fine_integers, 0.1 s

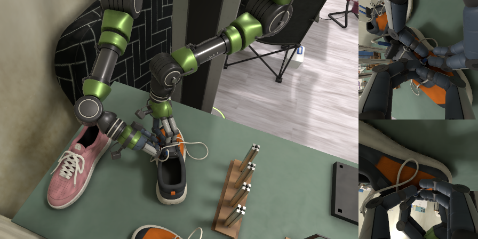R 455 -47 82, -29 58 -76, -66 -70 -28, 4, tips 0 -11 130, 12 10 131, -12 10 131. L 444 -20 90, 63 34 -70, -38 -65 -66, 0, tips 0 5 129, 12 -5 132, -12 -3 131. Base. Camera 810 71 790, -55 -8 -83, -22 98 4
45495,-4696,8169,-24234,8308,6733,445,0,-1122,12956,1152,1050,13082,-1151,1015,13062,44442,-2038,9042,-23278,8084,-7057,0,0,499,12926,1151,-466,13164,-1152,-286,13114,0,0,0

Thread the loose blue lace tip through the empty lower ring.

45460,-4672,8107,-24230,8309,6726,446,0,-1129,12965,1151,1127,13096,-1152,1003,13069,44450,-2062,9037,-23273,8085,-7055,14,0,237,12768,1152,-158,12963,-1151,-72,12992,-12,15,2
